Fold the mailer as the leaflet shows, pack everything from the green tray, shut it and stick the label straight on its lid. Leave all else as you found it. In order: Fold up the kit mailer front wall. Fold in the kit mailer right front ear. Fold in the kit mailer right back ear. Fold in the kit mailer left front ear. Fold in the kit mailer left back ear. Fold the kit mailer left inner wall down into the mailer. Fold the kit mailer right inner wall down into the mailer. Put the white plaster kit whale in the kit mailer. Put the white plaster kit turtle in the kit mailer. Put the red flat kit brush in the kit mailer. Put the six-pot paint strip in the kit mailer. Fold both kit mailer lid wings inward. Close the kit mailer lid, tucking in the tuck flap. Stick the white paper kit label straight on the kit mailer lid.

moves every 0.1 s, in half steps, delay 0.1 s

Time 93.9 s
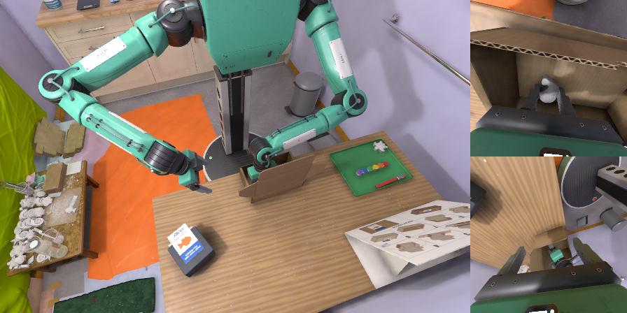C557 R470680349546587516483491598100e364616387 L524721355509596474595500532037e597653409

hold
hold
hold
L500502500
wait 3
L497504500501500499510
L497504500501500499509
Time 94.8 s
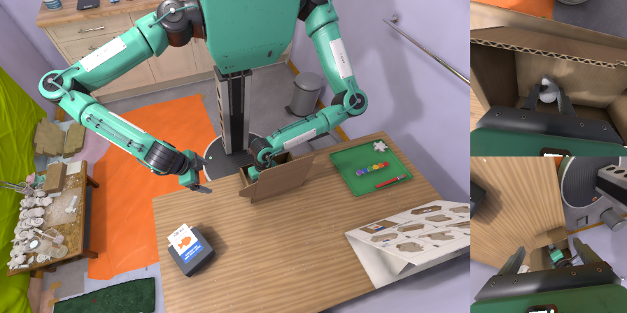C557 R470680349546587516483491598100e364616387 L524721355509596474595500532037e598653409

hold
hold
L497486503
L496454507499500499500
L494424519e544470499
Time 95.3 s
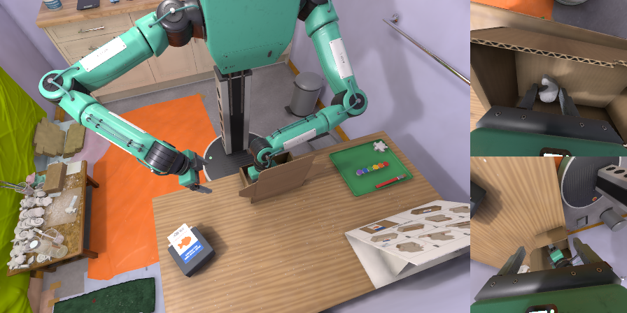C557 R470680349546587516483491598100e364616387 L524720355509596475595499532046e598653409

L492412541e548466500
L506418553e557470511
L529434558e572476527
L557456556e593480546
L584478553e611478565
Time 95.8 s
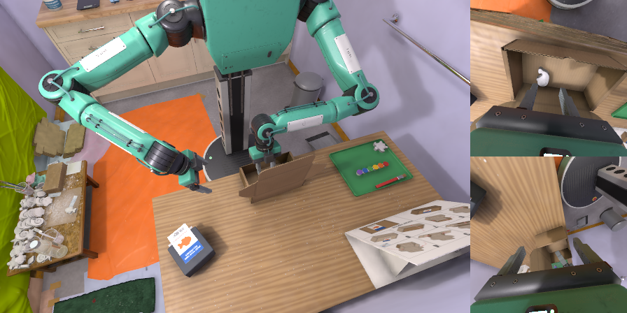C557 R470680349546587516483491598100e364616387 L526699366510596474595499532046e606646408

L599490551e621476581
L605492551e621472595
L603492549e619464604
L605492548501502499500e614456613
L606494544501508499500e609452624
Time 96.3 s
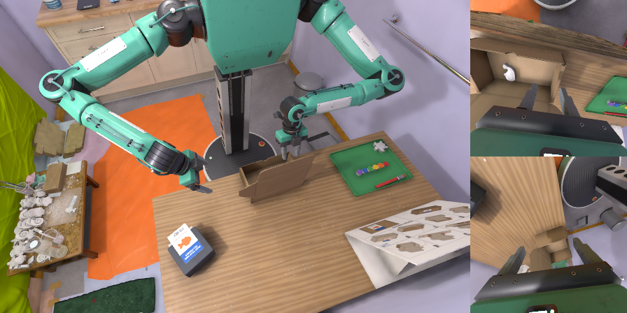C557 R470680349546587516483491598100e364616387 L553695380509596474595500532046e631640426

L607496537501516499500e604442633
L611496532501522499500e593434642
L611498529500526500500e579430649
L611498526500528500500e566428651
L612498525501528499500e549430643
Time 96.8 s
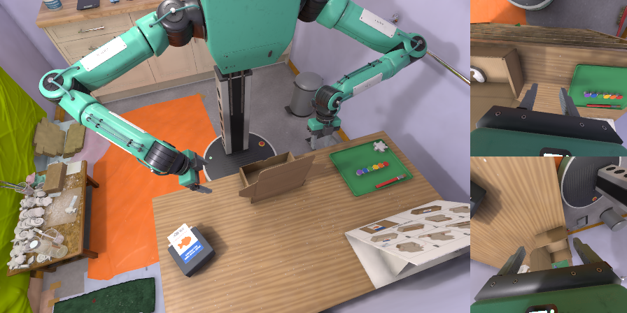C557 R470680349546587516483491598100e364616387 L584693390505596473599499516046e653626455

L613496523501530499500e534432635
L612498525501530499500e524438632
L612496525500530500500e511446617
L612496525500530500500e504450606
L612498525501528499500
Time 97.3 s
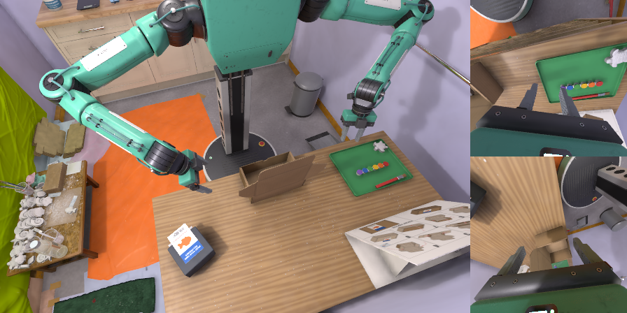C557 R470680349546587516483491598100e364616387 L616692397497596473599500488046e661611485

L612500525501528499500
L605508524500528500500
L598520523500526500500
L589534521501522499500
L580548521501518499500
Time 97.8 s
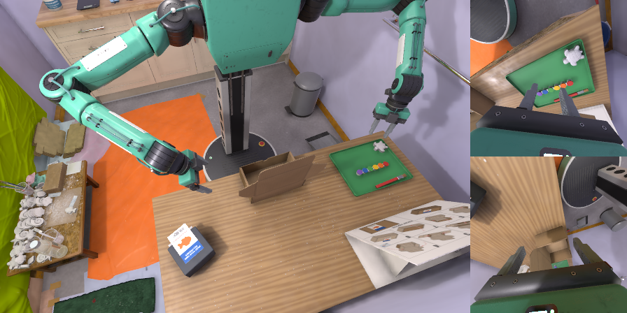C557 R470680349546587516483491598100e364616387 L646694403490596474593500463046e660604501

L560552516500514497500
L530542508500508497500
L507526504
hold
hold
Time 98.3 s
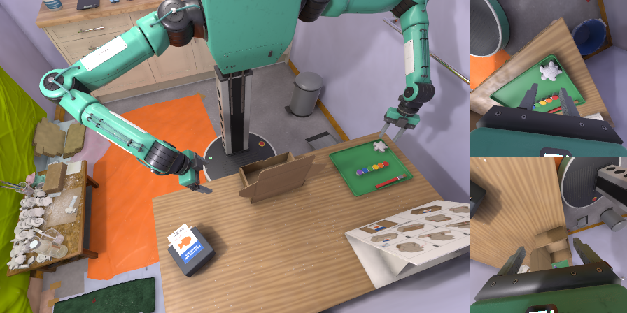C557 R470680349546587516483491598100e364616387 L661705406488596476588499453046e660605500

hold
hold
L489528488500500500509
L483554477500502503500
L485562481
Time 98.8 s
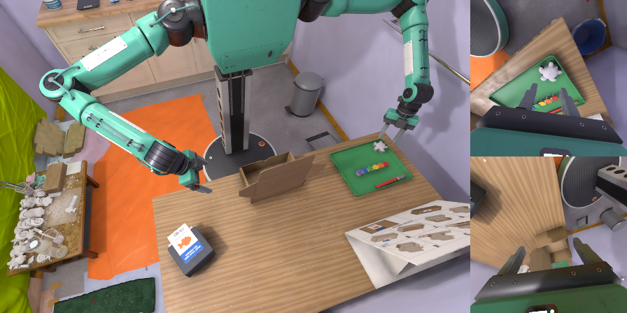C557 R470680349546587516483491598100e364616387 L660707405488596476588499453055e660606499

L490558491500500500500e501522463
L493544499e500516473
L494526500
L495514503
hold
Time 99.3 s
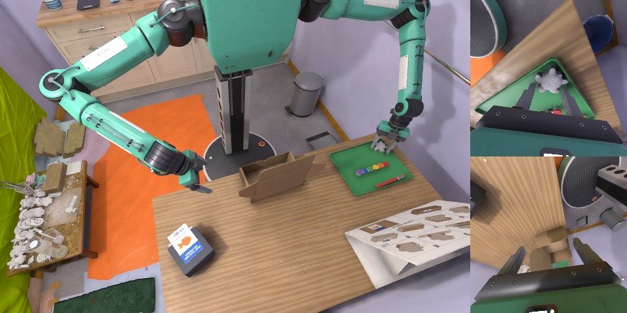C557 R470680349546587516483491598100e364616387 L659720402487596476588500453055e661612491

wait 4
L493498502
hold
L493498502
hold
hold
L494500500500500500494
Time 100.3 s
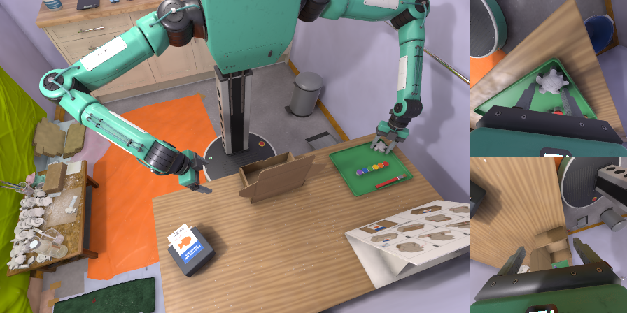C557 R470680349546587516483491598100e364616387 L658721402487596476588500453055e661612491

L496500502
L496500502501500499494
L496500502501500499494
hold
L494500500500500500494
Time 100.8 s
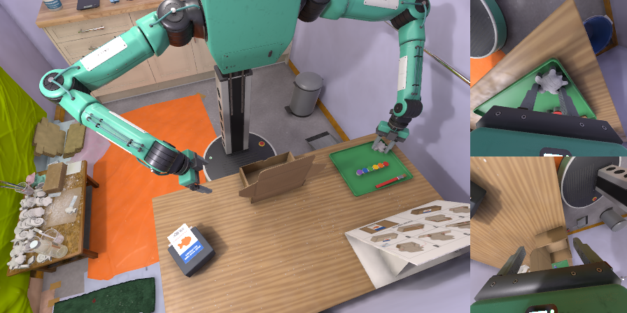C557 R470680349546587516483491598100e364616387 L659721402488596476588500453043e661612490

hold
hold
L486464501
L474426499500498500500
L446414495500492500500
L414424488501488501500
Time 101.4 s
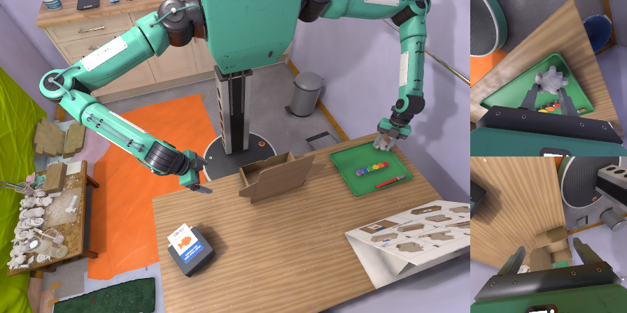C557 R470680349546587516483491598100e364616387 L657713402488596475589499454043e661609494

L397440483501484501500
L391454481500480500500
L383470478499476501500
L376484480500472503500
L374492482501470501500e500520449
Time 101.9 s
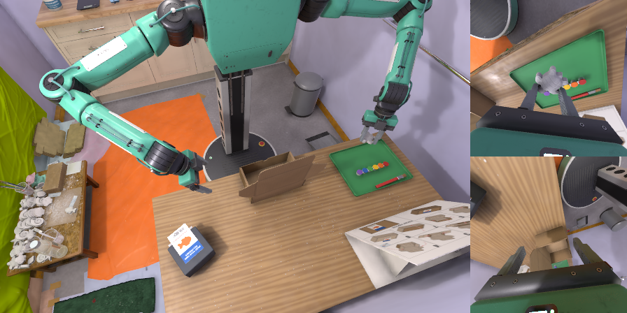C557 R470680349546587516483491598100e364616387 L631697397492596474595499469043e661609492

L374496482500470500500
L374494479499470501500
L374496479500470503500
L376496480501470501500
L374496482500470500500e468544413
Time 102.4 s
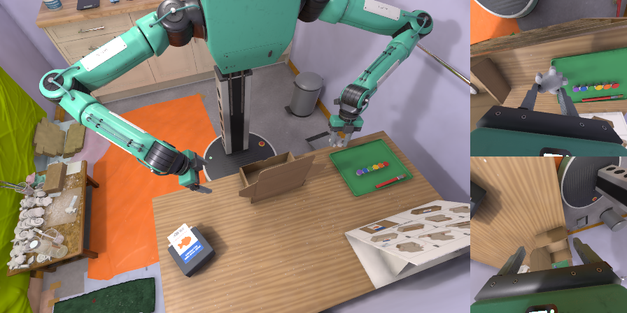C557 R470680349546587516483491598100e364616387 L597695391499596472600500498043e658620469

L376496477500470500500e459542407
L377496473500472500500e448546408
L381500466500476500500e440546414
L386502457499482501500e435540423
L392508449499488501500e434532433
